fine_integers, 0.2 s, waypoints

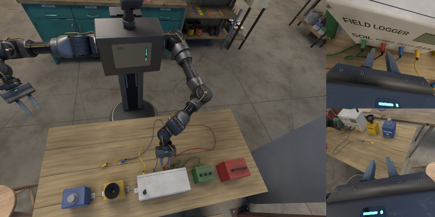R 368 -501 307, 66 39 -64, 50 -87 -1, 30. L 706 86 68, 64 -7 -76, -11 -99 0, 31. Camera 872 -89 1020, -48 23 -85, 25 96 12
36812,-50062,30736,-25716,-6807,-11974,3049,70574,8566,6787,29084,-1566,10671,3051

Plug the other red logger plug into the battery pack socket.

36794,-49973,30787,-25730,-6806,-11978,3049,67448,10986,7973,28181,-4380,10333,3051
